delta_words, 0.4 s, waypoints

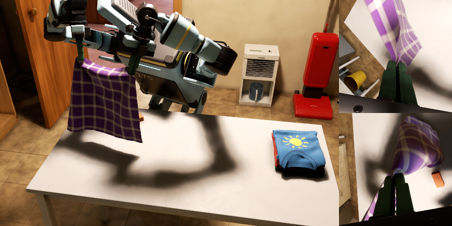R -350 631 1316, 4 94 -35, -19 35 92, 4. L -145 633 1198, -32 93 -17, 87 36 33, 2. Base. Camera 1813, -1 56 83, 100 1 0

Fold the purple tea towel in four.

R left 11 up 21 away 24 tipnear 2 ccw 13 tipleft 6 close 4 L left 6 up 21 away 21 tipaway 3 ccw 8 tipleft 2 open 1 B500500500
